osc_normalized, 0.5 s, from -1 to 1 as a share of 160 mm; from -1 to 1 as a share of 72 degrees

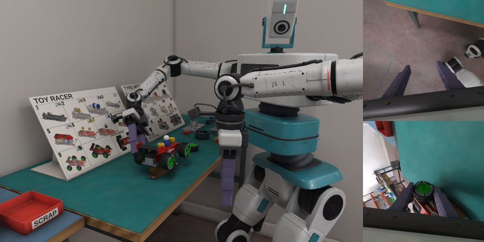R 549 -98 68, 14 79 -60, -55 -44 -71, 56. L 421 249 72, 0 0 -100, -50 -87 0, 73. Base. Camera 765 764 392, -39 -89 -22, -92 40 1

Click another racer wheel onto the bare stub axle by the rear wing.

[0.003, 0.005, -0.006, 0.001, -0.003, 0.003, -0.15, 0.003, 0.007, 0.001, 0.000, 0.000, 0.000, -0.13, 0.000, 0.000, 0.000]
